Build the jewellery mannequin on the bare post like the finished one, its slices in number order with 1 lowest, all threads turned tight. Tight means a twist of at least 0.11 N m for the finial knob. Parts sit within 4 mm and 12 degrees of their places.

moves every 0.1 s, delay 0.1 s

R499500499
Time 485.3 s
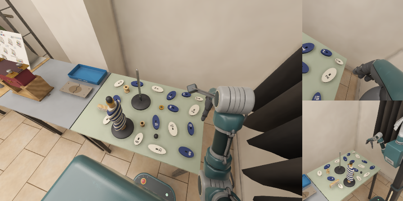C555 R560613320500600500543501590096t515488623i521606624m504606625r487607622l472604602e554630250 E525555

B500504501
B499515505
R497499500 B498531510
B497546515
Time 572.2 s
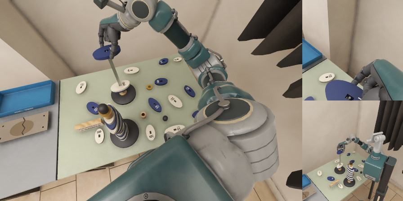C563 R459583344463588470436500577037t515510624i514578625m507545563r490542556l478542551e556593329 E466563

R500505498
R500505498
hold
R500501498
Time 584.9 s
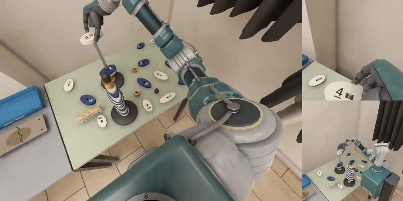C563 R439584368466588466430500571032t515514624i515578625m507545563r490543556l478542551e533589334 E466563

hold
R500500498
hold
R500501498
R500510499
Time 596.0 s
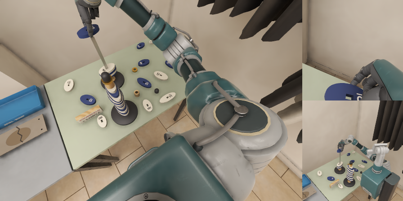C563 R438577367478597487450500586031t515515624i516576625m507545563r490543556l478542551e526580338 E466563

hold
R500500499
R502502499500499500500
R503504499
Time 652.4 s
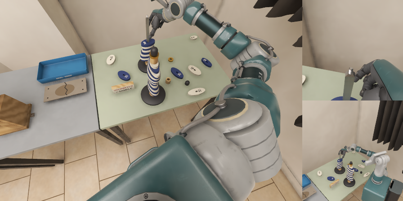C563 R497596401452588496491500600046t515505624i515589625m507544573r490539563l478540558e582574324 E466563

R487443490500518500500e483491515
R484445488500519500500m499500501r500501501l501500501e475492519
R481445485500520500500r500501501e468492522
R479447483499520500500r500501501e460491524
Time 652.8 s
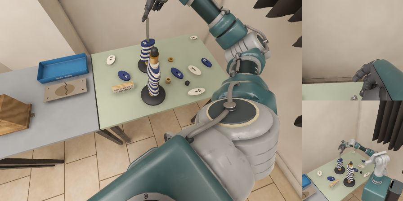C563 R493576399453588508515499599047t515505624i515589625m506544574r490540565l479539559e577572328 E466563

R478447482499521500500r500500501e454486525
R478449482500521499500r500500501
R479453483500519499500
R481459484499517500500e459473515
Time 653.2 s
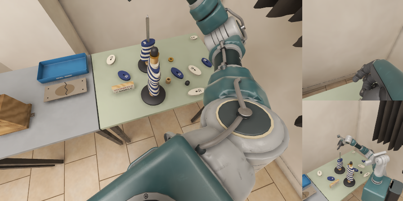C563 R484553392458588523546499589047t515505624i515589625m506544574r490540566l479539560e554564340 E466563

R485469487499513500500e475468509
R490479490500509500500e492466504
R496489494e500477501
R499496497500501500500
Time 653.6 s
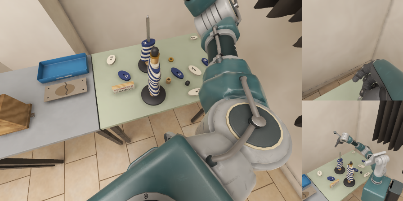C563 R480544389461588528558500582047t515505624i515589625m506544574r490540566l479539560e548554343 E466563

hold
hold
hold
hold
B502501504
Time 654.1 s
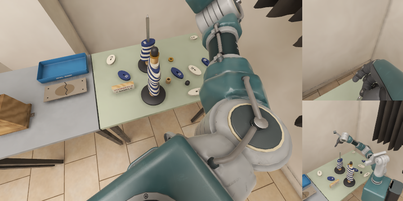C563 R480543389461588528558500582047t515505624i515589625m506544574r490540566l479539560e548551342 E466563

B508503517
B516507536
B523511553
B528514564
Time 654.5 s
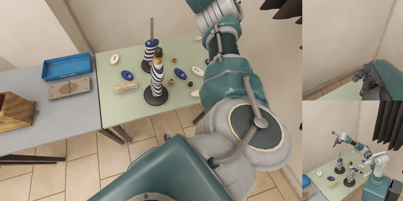C563 R479543389461588528558500582047t515505624i515589625m506544574r490540566l479539560e542552345 E466563

B530515568
B529514565
B524512555
B517508540
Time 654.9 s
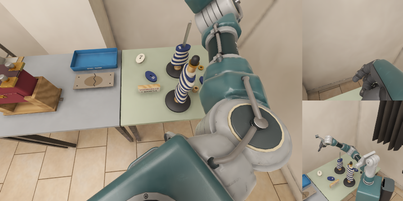C563 R479544389461588528558500582047t515505624i515589625m506544574r490540566l479539560e548551342 E466563

B509504522
hold
hold
hold
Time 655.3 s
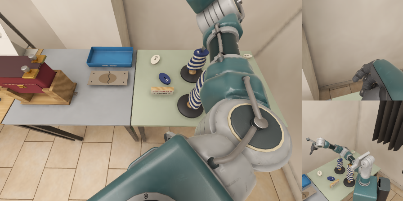C563 R480543388461588528558500582047t515505624i515589625m506544574r490540566l479539560e550551342 E466563

hold
hold
hold
hold
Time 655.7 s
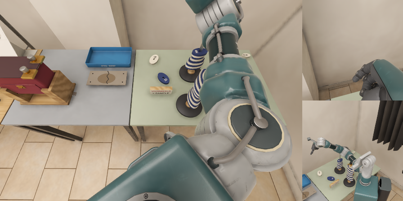C563 R479543389461588528558500582047t515505624i515589625m506544574r490540566l479539560e548552343 E466563

hold
hold
hold
hold
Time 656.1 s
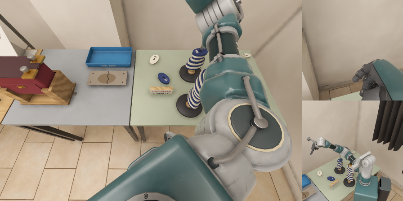C563 R480543389461588528558500582047t515505624i515589625m506544574r490540566l479539560e548551342 E466563

R497500501500501501500
R491501508501502503500
R483503517502504505500e479509503
R475507526502507506500e469516503
R469515533502509507500e459521502
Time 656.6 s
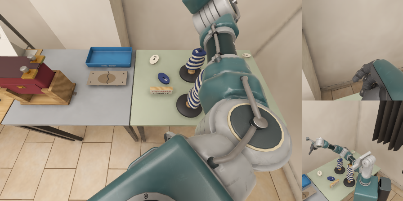C563 R476544393458586530560501580047t515505624i515589625m506544574r490540566l479539560e544553343 E466563

R466524536502511507500e456524499
R465537536502512506500e450531495
R464548533501513504500e448533490
R464561527500513501500e447534485
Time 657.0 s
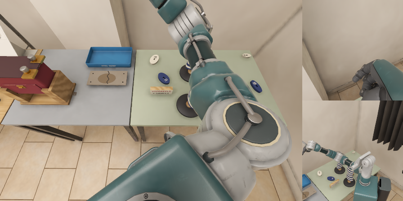C563 R463553407455581537570506571047t515505624i515589625m506544574r490540566l479539560e526562343 E466563

R466571518499512498500e449535480
R469576508498510495500e452533476
R473575499497507493500e458529475
R477567492498505493500e465524476
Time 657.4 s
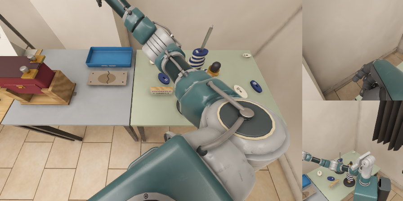C563 R449584416465584541582506558047t515505624i515589625m506544574r490540566l479539560e502578333 E466563

R482556488498503493500e473519479
R488539489499502495500e481512485
R494522492499501497500e489505491
R498507496
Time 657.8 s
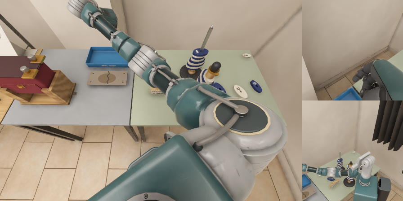C563 R443604413473588540584501554047t515505624i515589625m506544574r490540566l479539560e496584327 E466563

hold
hold
hold
R511506496500504500500
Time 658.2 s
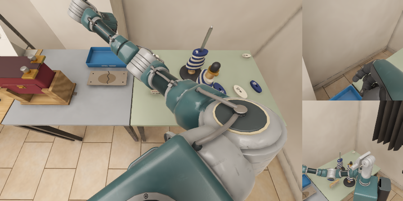C563 R442606413474588540584500554047t515505624i515589625m506544574r490540566l479539560e494585326 E466563

R525514494500508500500
R539523494500512500500
R546526494500515500500
R548530494500517500500
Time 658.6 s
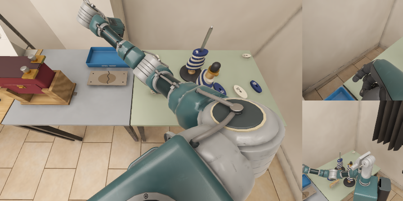C563 R454613411479588543590500543047t515505624i515589625m506544574r490540566l479539560e499591325 E466563

R547531494500518500500
R546533497500520500500
R545534499500521499500
R545534501500521499500
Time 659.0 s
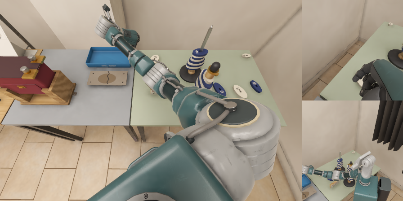C563 R473626410491588547598501518047t515505624i515589625m506544574r490540566l479539560e507599323 E466563

R546533501500519500500
R547530501500517500500
R548529500500515500500
R542529499500512500500
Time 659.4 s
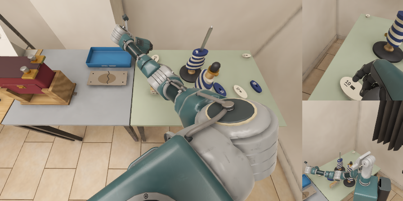C563 R493639411504588547600500492047t515505624i515589625m506544574r490540566l479539560e512602323 E466563

R533529498500509500500e514504500
R521525498
R510519498500502499500
R503510498
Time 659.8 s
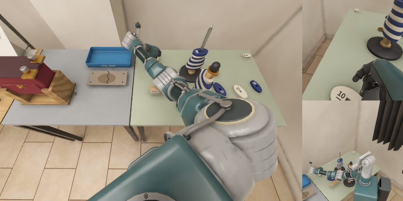C563 R505650411509588547598500482047t515505624i515589625m506544574r490540566l479539560e518605322 E466563

R500503498
hold
hold
R501507499501501500500
R503516499t500503500i500496500
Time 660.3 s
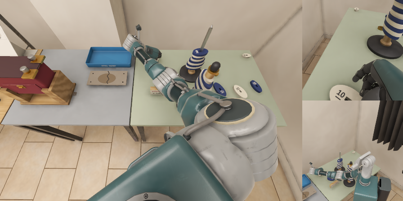C563 R505652411509588547598500481047t515505624i515589625m506544574r490540566l479539560e517605322 E466563

R502518498t500505500i500494500
R501513498t500505500i500494500
R500507498t500505500i500494500
Rt500504500i500495500
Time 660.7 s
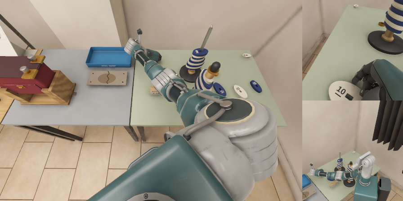C563 R506659411510588547598500480040t515509624i515584625m506544574r490540566l479539560e516605322 E466563

R500500498t500504500i500495500
Rt500502500i500497500
Rt501510499i501490499m501500498r500501498l500500498
Rt501518498i502483498m501500497r500500497
Rt501520498i502480497l501500497
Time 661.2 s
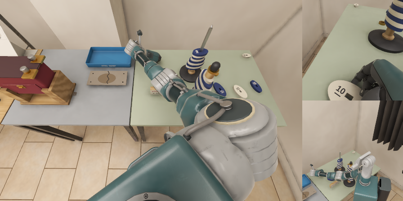C563 R506660411510588547598500481035t515511624i515580625m506544574r490540566l479539559e516605322 E466563

R500499499t501521497i502478496m500500497r500500497
Rm500500497r500500497l501501498
Rt501521497m500500497r500500497l500500498
R500497499m500500497r500500497l500500498
R500486501
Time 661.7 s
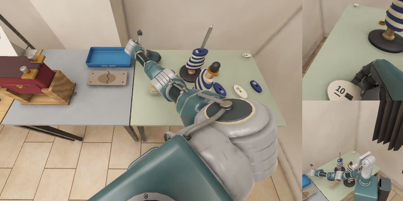C563 R506660411510588547598500481034t515513624i515579625m507544569r490540561l479540555e516605322 E466563

R501472504m500500497r500501497l500501498
R503457511
R504448517m500500497l500501498
R505444522500499500500
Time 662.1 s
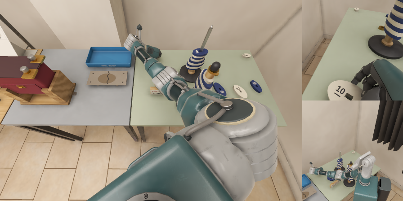C563 R506651413510588547598500481034t515512624i515579625m507544566r490541558l479541553e517603323 E466563

R506445524500498500500m500501498r499501499l500501498
R508445525500497500500
R510445525501497500500
R511446524501497500500t502521497r500502499
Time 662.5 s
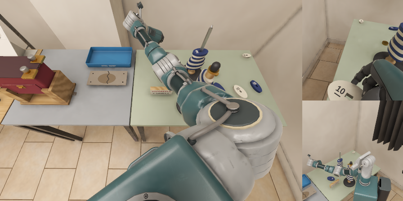C563 R509626425508588547599500484034t515513624i515579625m507545563r490541557l478542551e517589333 E466563

R511446523500496500500
R513445523500495499500
R515446521501494500500
R517446519501492500500
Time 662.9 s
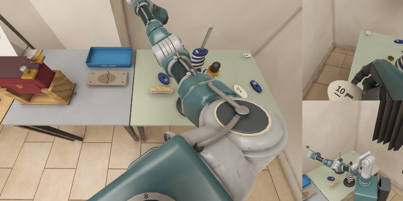C563 R513607434506588547599500488034t515512624i515579625m507545563r490543556l478542551e516577337 E466563

R520446517501491500500
R522445515501489500500
R524446512500488500500
R527446509500486500500
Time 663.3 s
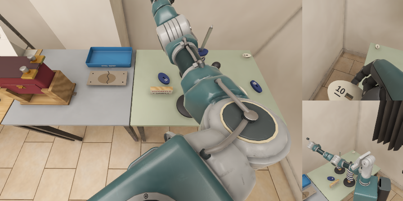C563 R521585443499588548600500501034t515512624i515579625m507545563r490543556l478542551e520565341 E466563

R529446506501484500500e528480505
R532448501501482500500e532486504
R535450498501481499500
R536451493501479500500
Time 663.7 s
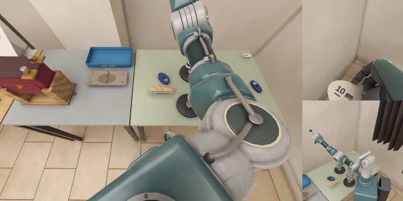C563 R532564446489588547597500523034t515512624i515579625m507545563r490543556l478542551e530557343 E466563

R538453490500477500500
R541457484500475500500
R542460480501474500500
R543465474501473500500
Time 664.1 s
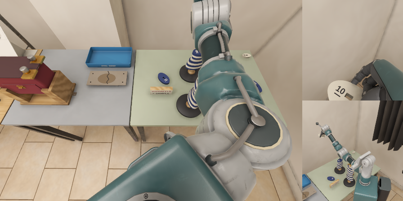C563 R547545443475588541585500552034t515512624i515579625m507545563r490543556l478542551e544553343 E466563

R543470470500472500500
R542477465500471500500
R540483460500470500500
R536492456500470500500
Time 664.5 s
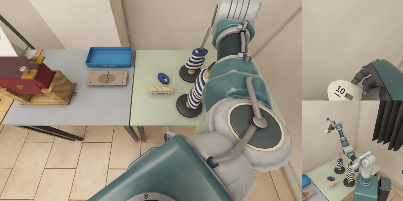C563 R564533432461587528559500581034t515512624i515579625m507545563r490543556l478542551e558550340 E466563

R532500454500470500500
R525511452500471500500
R518520451500471500500
R508529453500473500500
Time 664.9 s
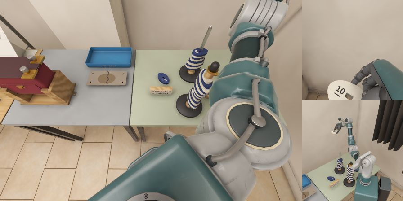C563 R577533413452587510521500598034t515512624i515579625m507545563r490543556l478542551e571551335 E466563

R499537458500475500500e517536486
R491541465500479499500e516540483
R487540471499483499500e516538480
R483542474499486500500e512538481
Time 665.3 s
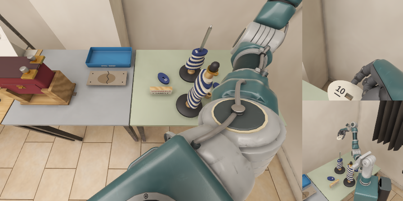C563 R578546396452588495487499599034t515512624i515579625m507545563r490543556l478542551e578566329 E466563

R479547476499487501500t503522497e506542480
R478549478499488500500e504541479
R480547482499490500500e508535475
R485540487499493500500e511526475
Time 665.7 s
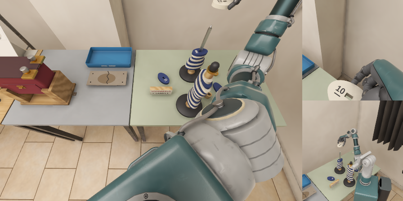C563 R569566385455588485466499594034t516513624i515579625m507545563r490543556l478542551e582586318 E466563

R491530492499496501500e511516480
R495518495e507508487
hold
hold
